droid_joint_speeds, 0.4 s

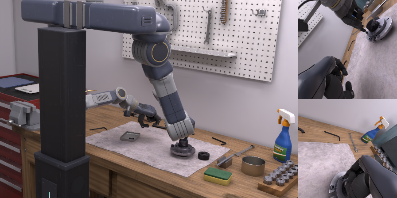R joints 21 25 -66 85 -14 -96 89, 479 -124 72, -1 0 -100, 68 -74 -1, 0, tips 21 44 80, 16 55 127, 6 44 74, -10 40 66, -22 39 60. L joints 56 -3 -63 93 29 -43 -62, 497 72 71, 41 1 -91, -61 74 -27, 8, tips 17 -30 106, 18 -64 108, 7 -43 74, -10 -40 66, -21 -39 60. Torso joints 788. Base. Camera -932 -957 677, 78 57 -26, 60 -80 4

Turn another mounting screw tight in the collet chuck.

[1.46, -0.13, -0.87, 0.40, 0.64, 1.23, -2.14, 1.00, 0.000, 0.000, 0.000, 0.005, -0.019, -0.004, 0.000, 0.000, 0.000, 0.000, 0.000, 0.000, 0.000, 0.000, 0.000, 0.00, 0.03, -0.02, -0.02, 0.01, 0.01, 0.02, 0.91, 0.000, 0.000, 0.000, 0.000, 0.000, 0.000, 0.000, 0.000, 0.000, 0.000, 0.000, 0.000, 0.000, 0.000, 0.000, 0.001, 0.000, 0.000, 0.000]
